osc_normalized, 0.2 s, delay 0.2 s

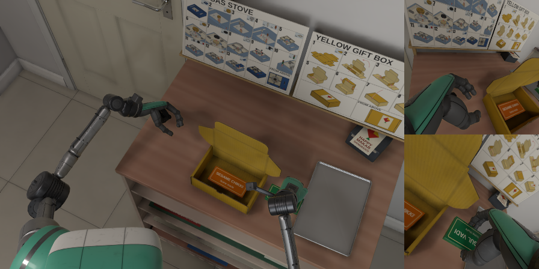R 566 -237 107, 0 -1 -100, 100 -7 0, 50, tips 15 14 125, 24 79 125, 7 79 125, -10 42 56, -22 42 51. L 621 180 150, -20 -75 -63, -98 15 13, 32, tips 15 -23 124, 24 -71 125, 6 -70 126, -10 -40 66, -21 -39 59. Base. Camera -11 -256 1437, 44 23 -87, 44 -90 -2

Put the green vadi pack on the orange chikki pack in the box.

[0.030, 0.282, -0.001, 0.000, 0.000, 0.000, 0.26, 0.000, 0.000, 0.000, 0.000, 0.000, 0.000, 0.000, 0.000, 0.000, 0.000, 0.000, 0.000, 0.000, 0.000, 0.000, 0.000, 0.000, 0.000, 0.000, 0.000, 0.000, 0.32, 0.000, 0.000, 0.000, 0.000, 0.000, 0.000, 0.000, 0.000, 0.000, 0.000, 0.000, 0.000, 0.000, 0.000, 0.000, 0.000, 0.000, 0.000]
